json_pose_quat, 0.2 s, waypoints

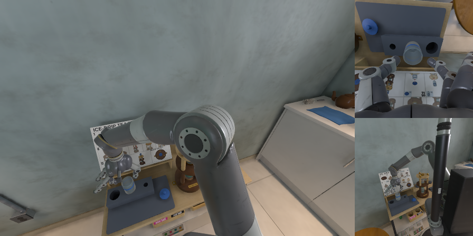R 337 473 182, -1 3 -100, -43 90 3, 70, tips 0 -48 176, 30 125 157, 0 46 178, -30 125 157. Base. Camera 27 167 811, 81 9 -58, 12 -99 0
{"arm": {"position": [0.337, 0.473, 0.182], "rotation": [0.003, 0.222, -0.975, -0.014], "gripper": 0.070, "thumb": [0.000, -0.048, 0.176], "index": [0.030, 0.125, 0.157], "middle": [0.000, 0.046, 0.178], "ring": [-0.030, 0.125, 0.157]}, "base": [0.000, 0.000, 0.000]}

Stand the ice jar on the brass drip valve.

{"arm": {"position": [0.337, 0.473, 0.169], "index": [0.030, 0.124, 0.158], "ring": [-0.030, 0.124, 0.158]}}
